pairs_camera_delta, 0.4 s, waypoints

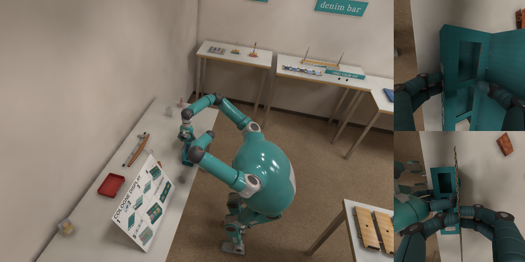R -73 69 1662, -4 74 67, -97 -20 16, 0, tips 0 -7 127, 12 7 129, -12 7 129. L -30 166 1720, -47 58 67, -85 -51 -15, 55, tips 0 37 135, 12 -35 135, -12 -35 135. Base. Camera 1307, 6 -74 -67

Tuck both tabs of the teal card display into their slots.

R: position x=+0 y=+5 z=+3 rotation rx=+0.0 ry=+0.0 rz=+0.1 thumb thumb_x=+0 thumb_y=+9 thumb_z=-5 index index_x=+0 index_y=-8 index_z=-4 middle middle_x=+0 middle_y=-9 middle_z=-4 | L: position x=-3 y=-1 z=+0 rotation rx=+0.5 ry=-2.0 rz=+2.5 grip=-4 thumb thumb_x=+0 thumb_y=-1 thumb_z=-1 index index_x=+0 index_y=+3 index_z=-1 middle middle_x=+0 middle_y=+3 middle_z=+0 | base forward=+0 left=+0 turn_left=+0.0
